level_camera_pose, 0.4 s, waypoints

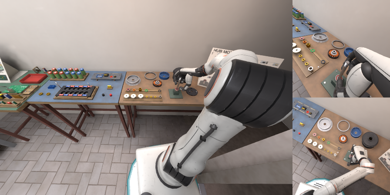R 235 498 542, -30 95 -12, -37 0 93, 19, tips 24 38 155, 24 95 157, 9 62 106, -14 57 94, -30 55 84. Base. Head -9 49. Camera 1415, 0 75 66, 100 0 0
R559624385470595488463500593019t500500500i500500500m500500500r500500500l500500500 B500500500 E500500

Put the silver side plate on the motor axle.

R557607386470595488463500593052t498474522i497522520r500500499l500501499
